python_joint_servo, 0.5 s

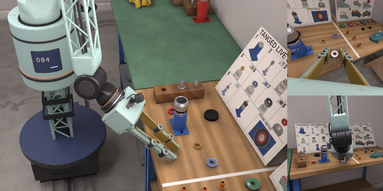R joints -15 52 117 126 43 11, 802 400 32, 37 67 -64, 88 -48 0, 33. Torso joints 159. Camera 1600 154 940, -76 15 -63, 19 98 0
arm.servo_j([-0.262, 0.905, 2.049, 2.197, 0.752, 0.200])
arm.gripper.move(0.033)
torso.move(0.159)

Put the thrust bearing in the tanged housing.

arm.servo_j([-0.257, 0.788, 2.055, 2.034, 0.707, 0.358])
arm.gripper.move(0.023)
